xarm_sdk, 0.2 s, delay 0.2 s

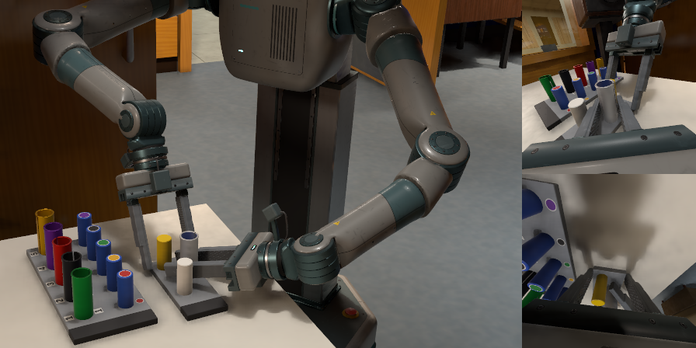R 706 111 819, 28 41 -87, -83 56 0, 75. L 729 143 832, 16 -95 -26, -99 -16 -1, 37. Camera 1799 832 1612, -81 -40 -43, -46 88 5
right.set_servo_cartesian([705.7, 111.0, 819.0, -179.7, 30.0, -123.8])
right.set_gripper_position(495)
left.set_servo_cartesian([728.7, 143.4, 831.7, -177.5, -74.8, -83.1])
left.set_gripper_position(245)

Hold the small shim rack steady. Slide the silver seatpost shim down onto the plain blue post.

right.set_servo_cartesian([705.5, 110.8, 818.9, -179.7, 30.1, -123.7])
right.set_gripper_position(428)
left.set_servo_cartesian([723.6, 166.6, 851.6, -177.1, -74.8, -83.5])
left.set_gripper_position(272)
